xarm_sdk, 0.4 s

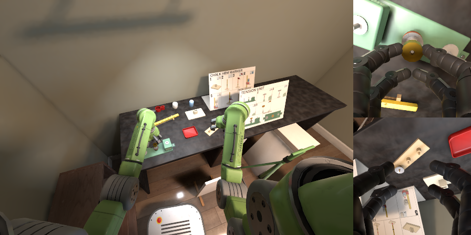R 502 -320 187, 38 -10 -92, 26 96 0, 44, tips 18 -30 147, 18 30 146, -18 30 146, -18 -30 146. L 512 78 81, 0 0 -100, -52 86 -1, 21, tips 18 19 147, 18 -19 147, -18 -8 144, -18 8 144. Base. Head -8 50. Camera 111 -11 789, 63 -9 -77, -14 -99 0
right.set_servo_cartesian([502.0, -320.0, 186.7, 179.8, 23.1, 164.6])
right.set_gripper_position(297)
right.move_thumb(18.4, -30.0, 146.5)
right.move_index(18.4, 30.1, 146.5)
right.move_middle(-18.4, 30.0, 146.5)
right.move_ring(-18.4, -30.0, 146.5)
left.set_servo_cartesian([512.2, 77.9, 80.5, -179.6, 0.1, -148.8])
left.set_gripper_position(144)
left.move_thumb(17.7, 18.8, 147.0)
left.move_index(18.4, -18.6, 146.9)
left.move_middle(-18.4, -8.4, 143.6)
left.move_ring(-18.4, 8.4, 143.6)
base.move(0.0, 0.0, 0.0)
head.move(-8.0, 49.9)

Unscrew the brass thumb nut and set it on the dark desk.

right.set_servo_cartesian([501.6, -320.0, 186.9, 179.8, 23.1, 164.6])
right.move_thumb(18.4, -30.5, 146.5)
right.move_index(18.4, 29.7, 147.0)
right.move_middle(-18.4, 29.7, 147.0)
right.move_ring(-18.4, -29.7, 147.0)
left.set_servo_cartesian([497.3, 85.4, 80.2, -180.0, -0.3, -95.3])
left.set_gripper_position(46)
left.move_thumb(18.8, 12.6, 144.9)
left.move_index(17.4, -9.6, 143.9)
left.move_middle(-18.4, -9.9, 144.1)
left.move_ring(-18.4, 9.9, 144.1)
base.move(-0.1, -0.1, 0.0)
